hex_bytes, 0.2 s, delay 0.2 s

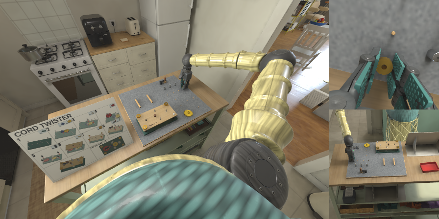R 166 651 813, 0 100 -1, -50 0 86, 23. Base. Head -36 50. Camera 1593, 0 76 65, 100 0 0

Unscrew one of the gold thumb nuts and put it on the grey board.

7F47FC829800800800FF0800800800800800
